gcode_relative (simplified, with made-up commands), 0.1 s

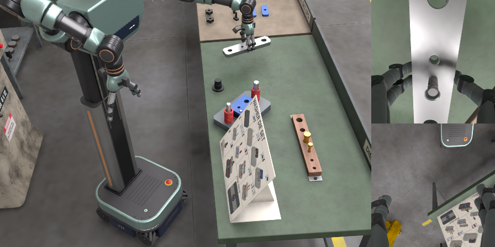R 397 -330 1361, 0 0 -100, 0 100 0, 126, tips 0 -75 146, 12 74 147, -12 74 147. L 404 611 1033, 0 1 -100, -81 59 0, 53, tips 0 36 145, 12 -35 147, -12 -35 146. Base. Camera 1255 -1118 2358, -43 57 -70, 84 54 -7

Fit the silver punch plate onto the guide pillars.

T1 G91 G1 X0.4 Y0.4 Z0.0
T2 G91 G1 X14.7 Y-20.0 Z8.7 A-0.1 B0.0 C1.3 S38.6
